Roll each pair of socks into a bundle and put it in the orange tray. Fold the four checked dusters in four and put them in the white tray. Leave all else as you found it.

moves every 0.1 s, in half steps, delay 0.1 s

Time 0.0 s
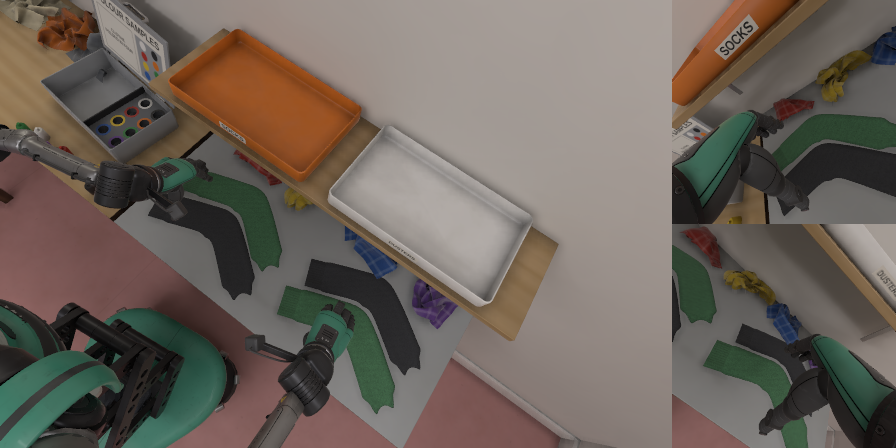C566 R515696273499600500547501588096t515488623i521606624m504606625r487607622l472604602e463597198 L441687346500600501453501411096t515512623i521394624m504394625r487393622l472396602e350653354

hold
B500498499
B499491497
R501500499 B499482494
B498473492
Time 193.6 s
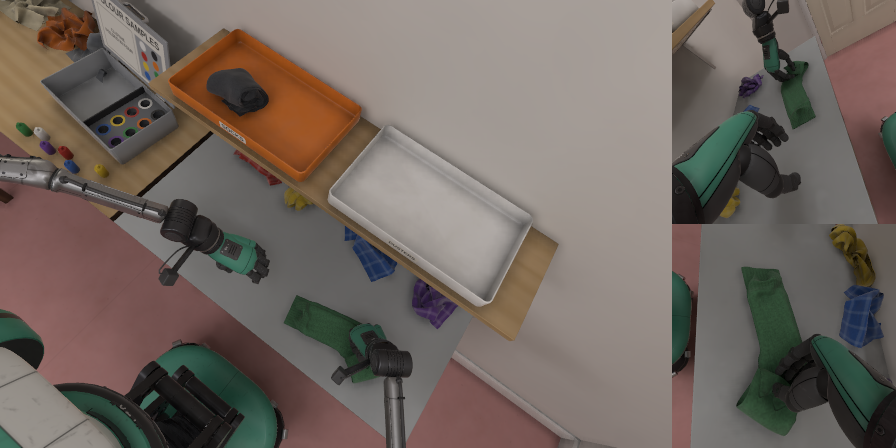C566 R543736264510595469471532590011t516535623i522560626m503561625r487564623l471565610e539671175 L471708308500600500404500528049t515485624i521421626m504421626r487420622l473418609e371628324

R498498511515500504500t500499500i500499499m500501500
R496500512515498504500
R496500512516498506500i500499500
R498500514515498507500
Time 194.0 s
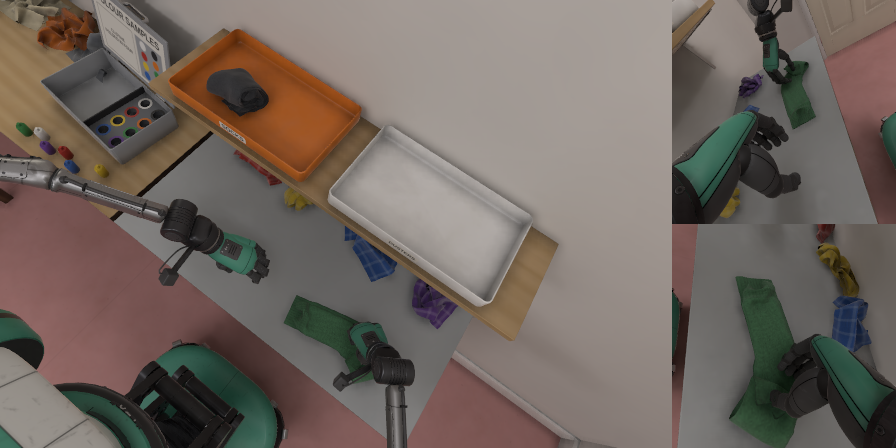C566 R542736268506598482469519593029t515524624i521569625m504569625r488568622l472571609e539670173 L471708308500600500404500528049t515485624i521421626m504421626r487420622l473418609e371628324

R497500517515500507500
R495502518516500506500
R494502516515498504500
R494500516515498504500
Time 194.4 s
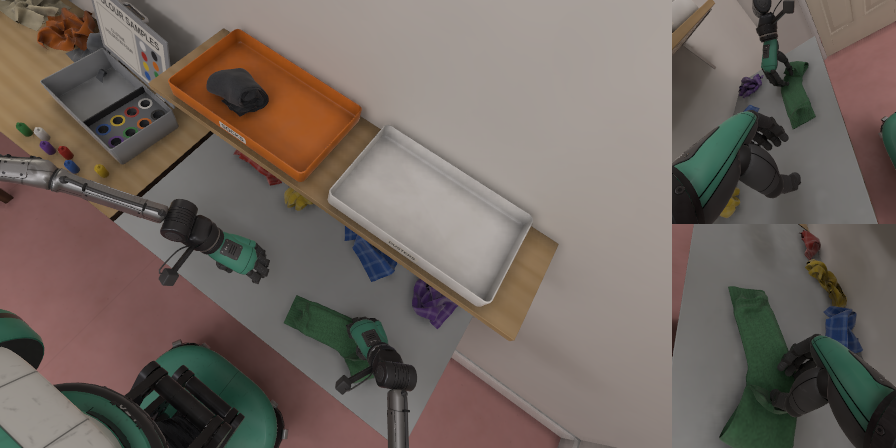C566 R541736271502600492468508595029t515525624i521568625m504569625r488569622l472571609e538671171 L471708308500600500404500528049t515485624i521421626m504421626r487420622l473418609e371628324

R496500515515500504500
R499500508510500503500
R500500503
hold
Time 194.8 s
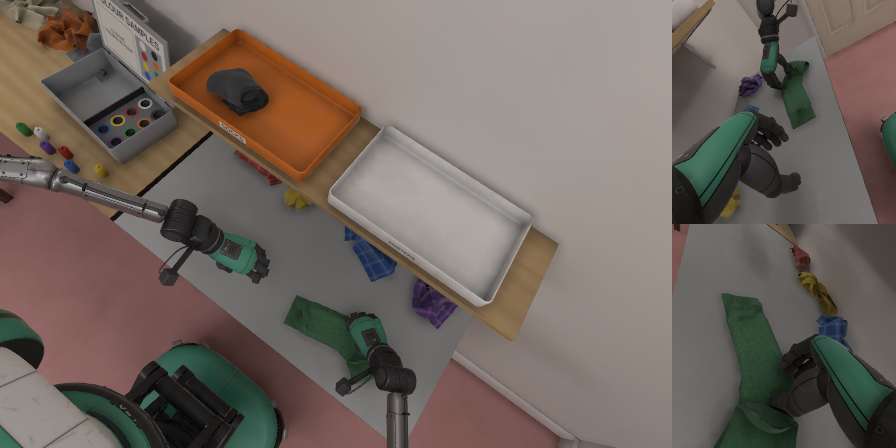C566 R540736275499600503467497594028t515525624i521568625m504569625r488569622l472571609e538672171 L471708308500600500404500528049t515485624i521421626m504421626r487420622l473418609e371628324

hold
hold
R500486500501500502500t500494500i500506500m500506500r500507499l500506500
R500470500504500502500t500491500i500509500m500509500r500509499l500508500
R501460494507500503500l500507500
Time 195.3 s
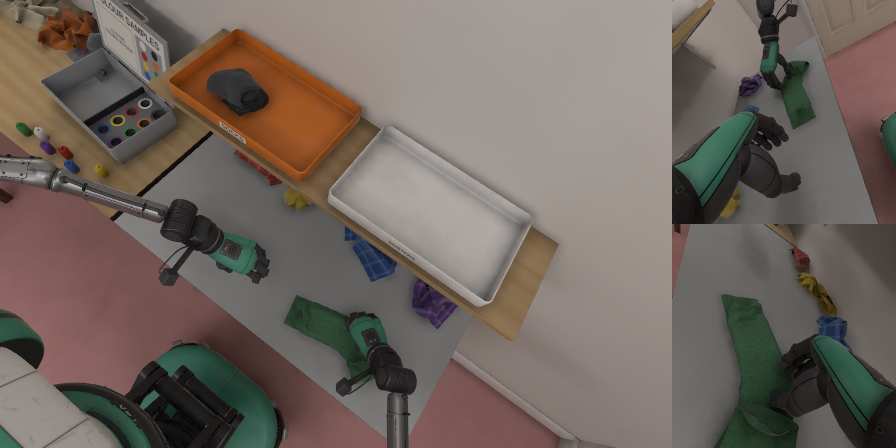C566 R540735275498600504467496594031t515524624i521570625m504570625r488570622l472572609e538672170 L471708308500600500404500528049t515485624i521421626m504421626r487420622l473418609e371628324

R502458486510500503500t500496500r500504500l500504500
R508462470511500505500
R512470458513500505500
R513476449513500505500
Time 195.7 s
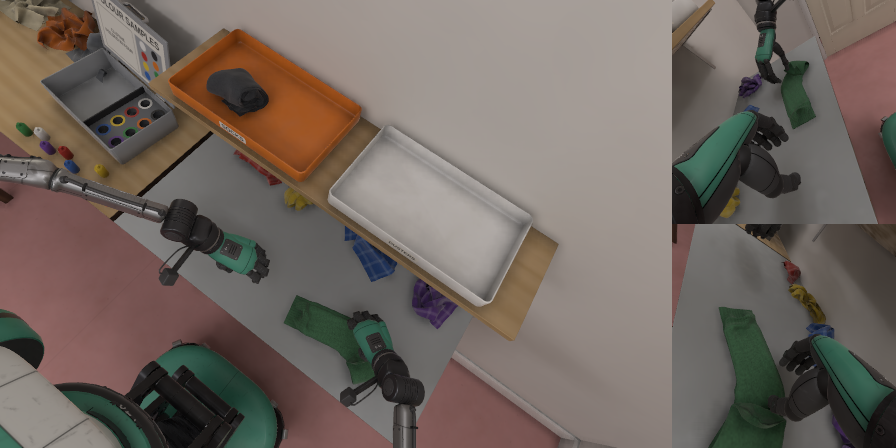C566 R541727272496599510468489594046t515516624i521577625m504577625r488578621l472580609e537667164 L471708308500600500404500528049t515485624i521421626m504421626r487420622l473418609e371628324

R513478449513500505500
R512480458513500505500
R511484468510500503500
R506492481504500502500
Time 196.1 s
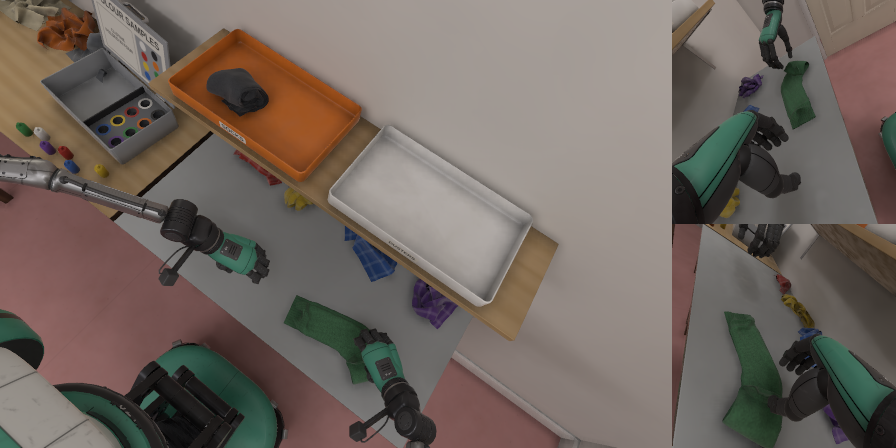C566 R543722262493598521468478592046t515516624i521577625m504577625r488578621l472580609e535655154 L471708308500600500404500528049t515485624i521421626m504421626r487420622l473418609e371628324

R501498494501500502500
hold
hold
R499500498t500502500m500499500l500498500
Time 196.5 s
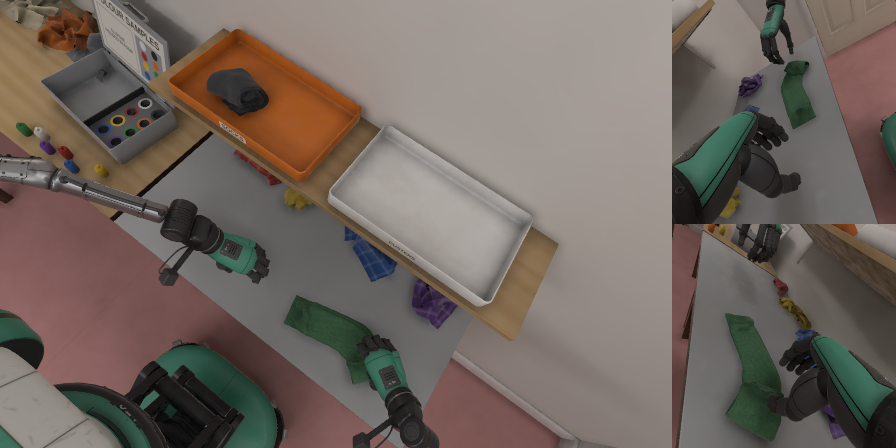C566 R544721260492597523469476592046t515516624i521577625m504577625r488578621l472580609e534652152 L471708308500600500404500528049t515485624i521421626m504421626r487420622l473418609e371628324

R501506492503502500500t500503500r500498500
R505514487507504503500t501509499i500496500m500498500
R509520479508506504500t500502500i500499500m500499500
R512524475510506503500t500498500i500499500m500499500
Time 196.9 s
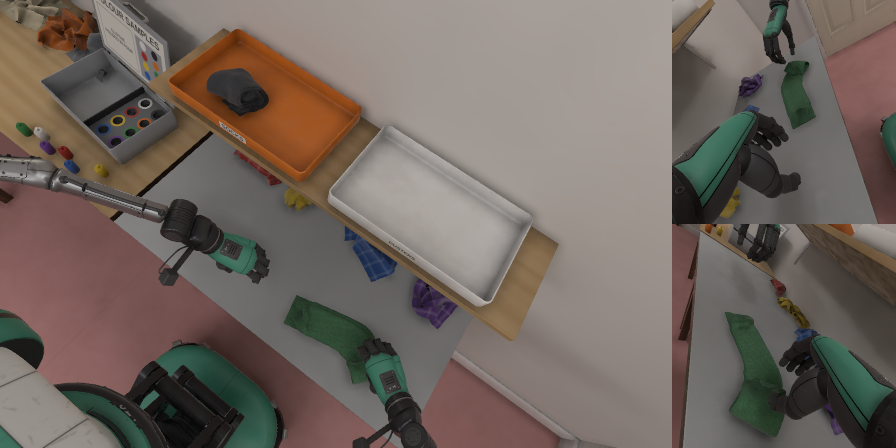C566 R545723258491596526471473592039t515522624i521575625m504576625r488576621l472578609e534651152 L471708308500600500404500528049t515485624i521421626m504421626r487420622l473418609e371628324

R511528478510506503500
R509530481510506503500
R506532488
R503534493
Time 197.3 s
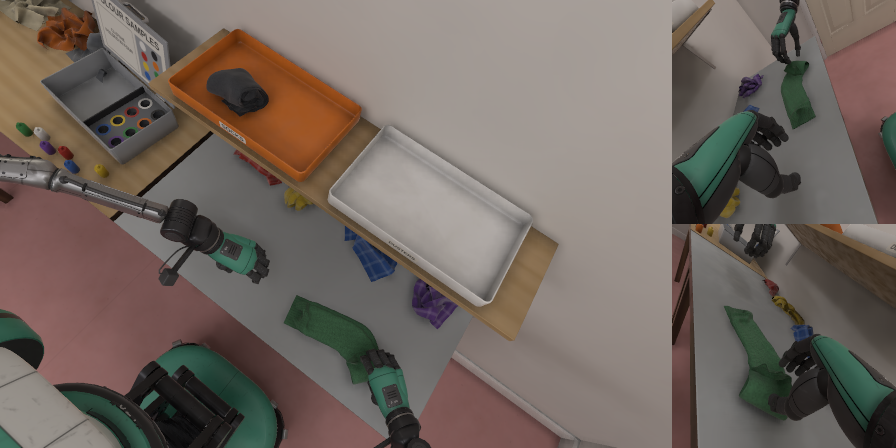C566 R547729254491594533476466591042t515518624i521576625m504575625r488576621l472578609e533649150 L471708308500600500404500528049t515485624i521421626m504421626r487420622l473418609e371628324

R500530497
R499524498
R499512498
hold
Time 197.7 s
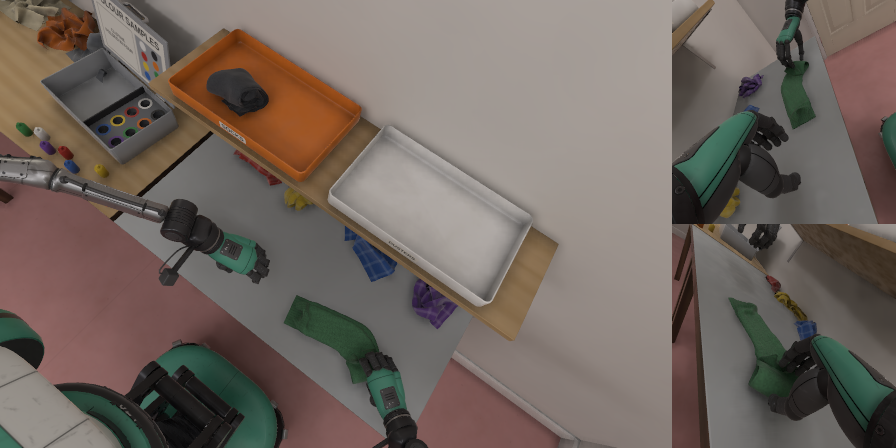C566 R547735253491594533476466591042t515518624i521576625m504575625r488576621l472578609e533653151 L471708308500600500404500528049t515485624i521421626m504421626r487420622l473418609e371628324

hold
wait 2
R501502502
R501506502
R500510500
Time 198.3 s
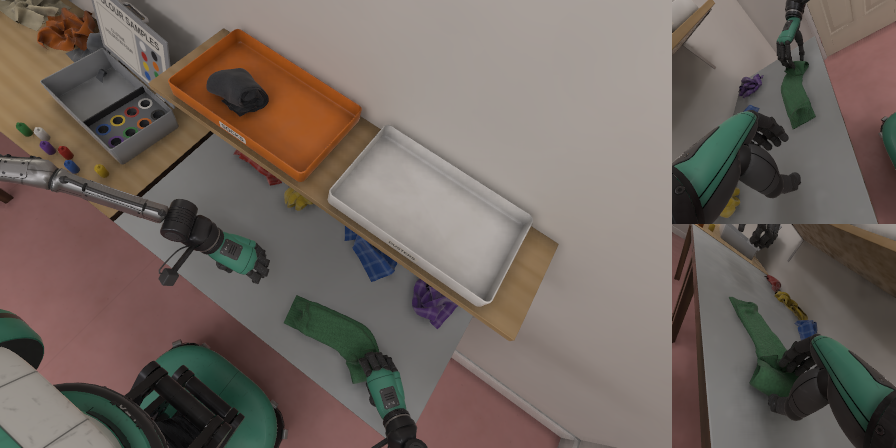C566 R547735253491594533476466591042t515518624i521576625m504575625r488576621l472578609e534653151 L471708308500600500404500528049t515485624i521421626m504421626r487420622l473418609e371628324

R500512500
R500510500
R500510500
R500510500
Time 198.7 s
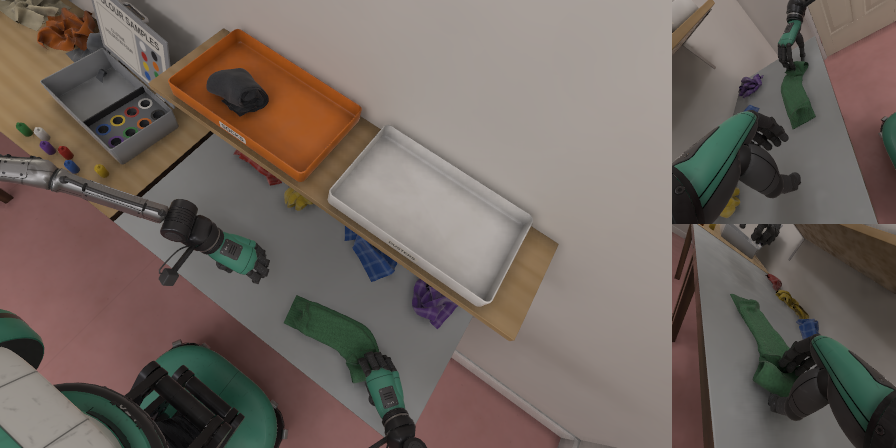C566 R547737253491594533476466591042t515518624i521576625m504575625r488576621l472578609e534655152 L471708308500600500404500528049t515485624i521421626m504421626r487420622l473418609e371628324

R500500500
hold
hold
hold
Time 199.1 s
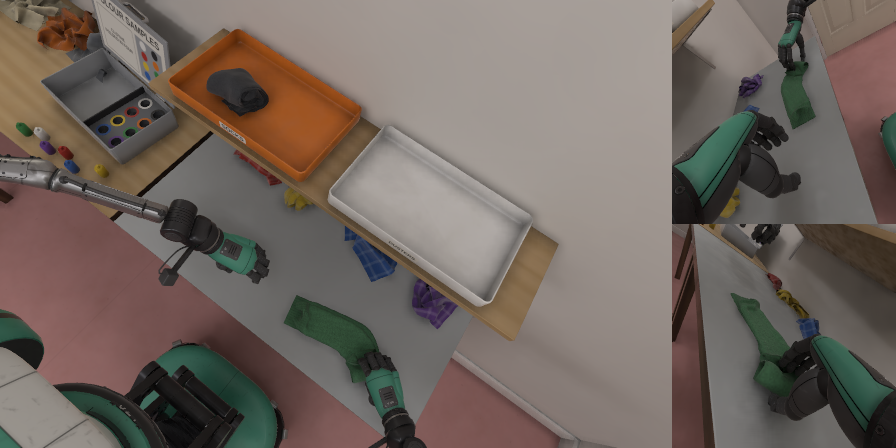C566 R547738253491594533476466591042t515519624i521576625m504575625r488576621l472578609e534655152 L471708308500600500404500528049t515485624i521421626m504421626r487420622l473418609e371628324

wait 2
Rl500498500
Rt500504500i500496500m500495500r500495500l500494500
hold
Rt500504500i500496500m500495500r500495500l501494500
Rt500503500i500496500m500495500r500496500l501495500
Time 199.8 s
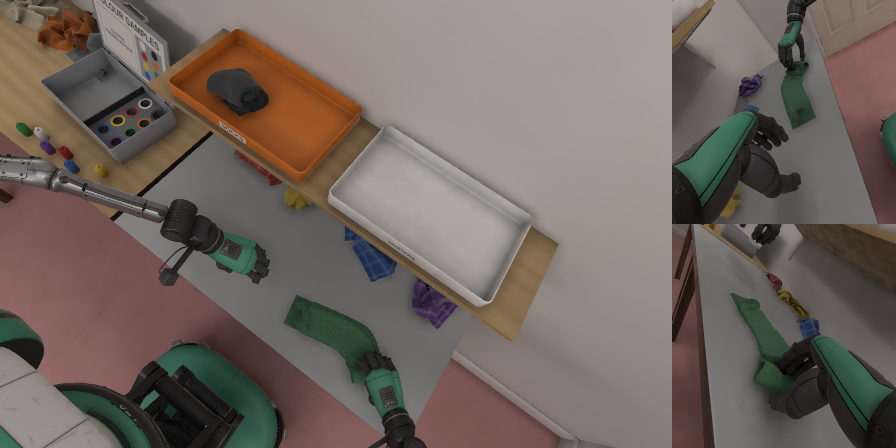C566 R547738253491594533476466591036t515521624i521573625m504572625r488572621l472573609e534655152 L471708308500600500404500528049t515485624i521421626m504421626r487420622l473418609e371628324

Rt500503500i500496500m500495500r500496500l500495500
Rt500504500i500496500m500495500r500496500l500495500
Ri500496500m500495500r500496500l500496500
Rt500504500i500496500m500494500r500496500l500495500
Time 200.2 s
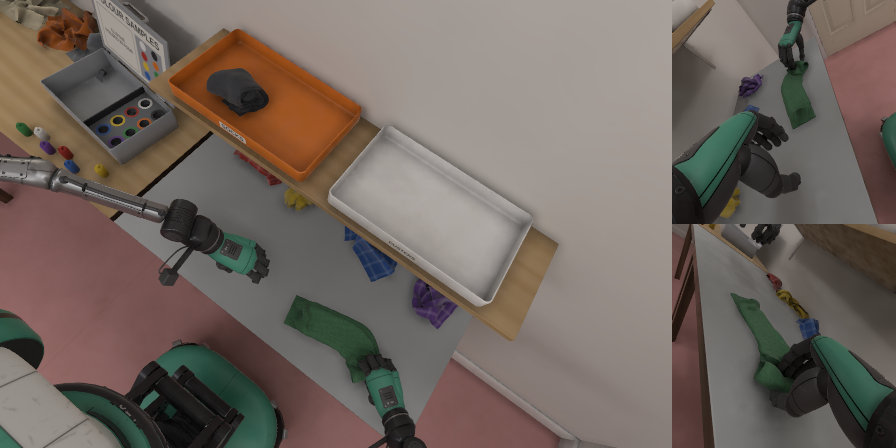C566 R547738253491594533476466591027t515525624i521567625m504566626r488567621l472566609e534655152 L471708308500600500404500528049t515485624i521421626m504421626r487420622l473418609e371628324

Rt500504500i500496500m500494499r500496500l500496500
Rt500504500i500496500m500494499r500496500l500496500
Rt499504500i500496500m500495500r500496500l500495500
Rt499505500i500496500m500495500r500496500
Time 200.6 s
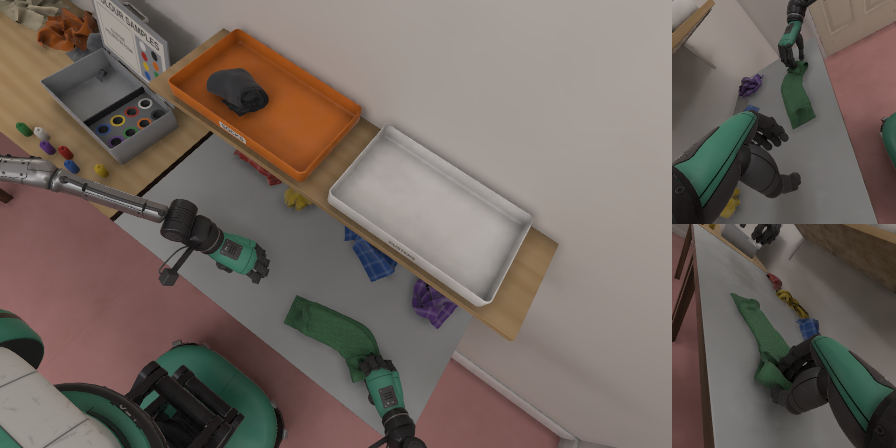C566 R547738253491594533476466591017t516529624i521562625m504560625r488562621l472561609e534655152 L471708308500600500404500528049t515485624i521421626m504421626r487420622l473418609e371628324

Rt500505500i500496500m500495500r500496500l500495500
Rt500505500i500495500m500494499r500495500l500495500
Rt500506500i500495500m500493499r500495500l500495500
Rt500507500i500495500m500493499r500495500l500495500
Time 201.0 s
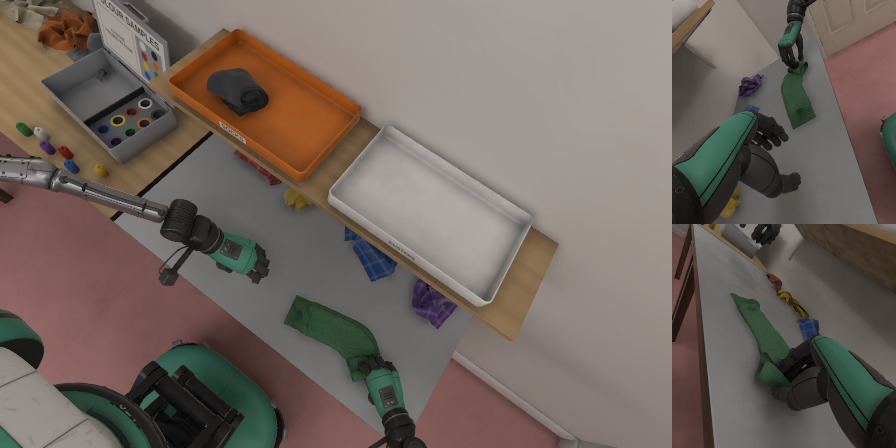C566 R547738253491594533476466591010t515532625i521558625m504557626r488557622l472555609e534655152 L471708308500600500404500528049t515485624i521421626m504421626r487420622l473418609e371628324

Rt500508499i500494500m500493499r500495500l501495500
Rt500504499i500493500m500498499r500495500
R500502500i500492498r500495500
Rt501516496i499491497m501493497r500495500
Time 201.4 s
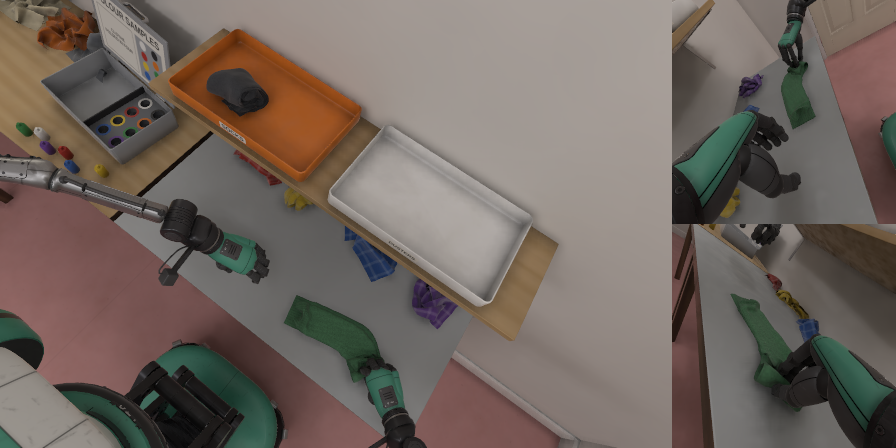C566 R547738253491594533476466591007t515532626i521554627m504555627r488551622l473549609e534655152 L471708308500600500404500528049t515485624i521421626m504421626r487420622l473418609e371628324

Rt503533487i499485493m501489495
Rt506548476i498479489m501486493
Rt507551471i497476487m501484492
hold
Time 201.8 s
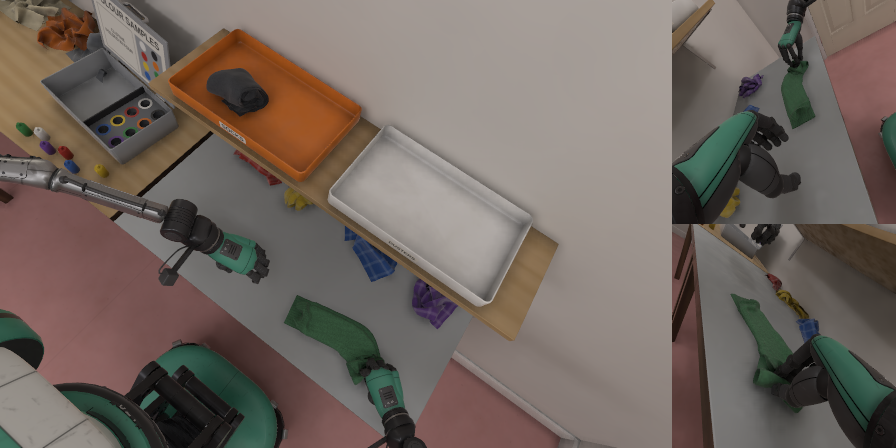C566 R547738253491594533476466591003t515534626i522552626m503553626r487548623l473549609e534655152 L471708308500600500404500528049t515485624i521421626m504421626r487420622l473418609e371628324

R499504498
Ri497473486
R500504500m501483491
R500504500
hold
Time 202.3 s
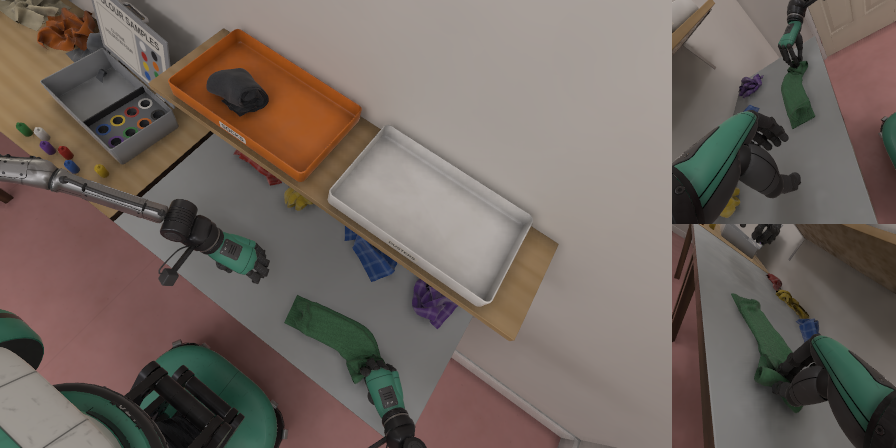C566 R547738253491594533476466591003t515535626i522553626m504553627r487549623l473549609e534655152 L471708308500600500404500528049t515485624i521421626m504421626r487420622l473418609e371628324

R499506498t507549472
hold
R500506500
Ri496472486
R500506500
R500508500
hold
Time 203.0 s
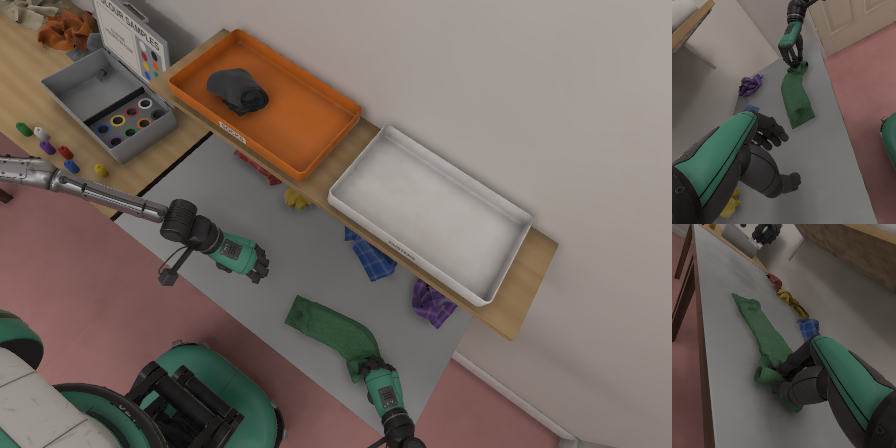C566 R547738253491594533475465591003t515535626i522553626m503553627r487548623l473549609e534656152 L471708308500600500404500528049t515485624i521421626m504421626r487420622l473418609e371628324

R500508497m502483491
hold
hold
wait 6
R498502501492498499500
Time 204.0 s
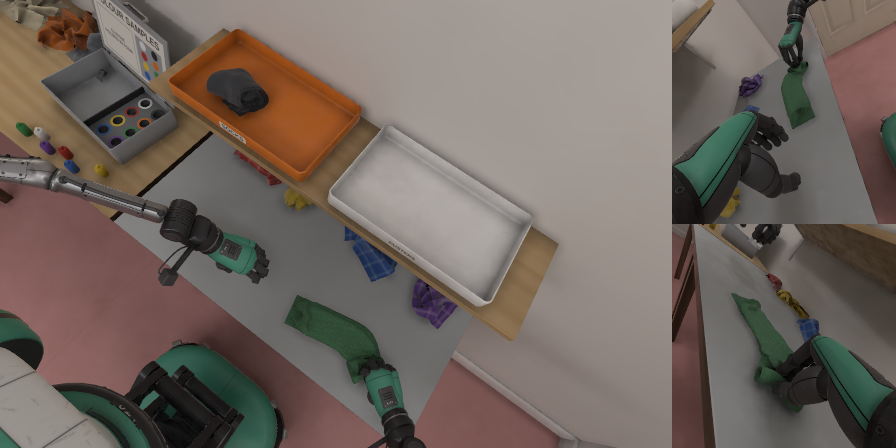C566 R547738253491594534475465590003t515535626i522553626m503553627r487548623l473549609e534656152 L471708308500600500404500528049t515485624i521421626m504421626r487420622l473418609e371628324

R498496504483496497500
R496490508477496494500
R495484511473494492500
R496482512471494491500m502483491
